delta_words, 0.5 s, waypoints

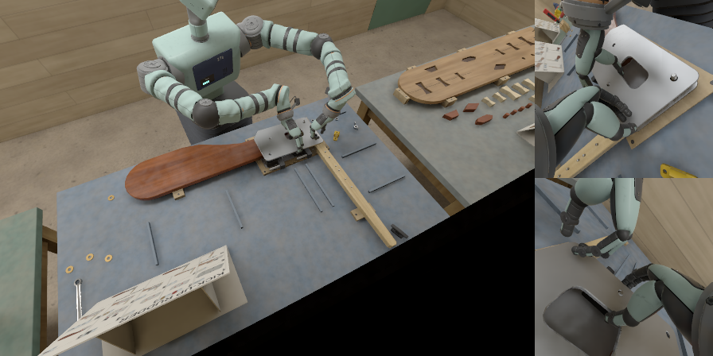R 92 793 636, 6 99 -13, 43 -15 -89, 55, tips 13 8 104, 17 75 105, 3 75 106. L 191 777 679, 22 97 13, 84 -26 47, 12, tips 13 -27 104, 18 -52 105, 3 -51 105. Base. Camera 845, -2 85 52, 100 3 0

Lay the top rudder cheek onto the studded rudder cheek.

R down 2 near 1 tipaway 0 close 16t501525495i500484499m500493500 L down 4 open 1t500500500i500500500m500500500
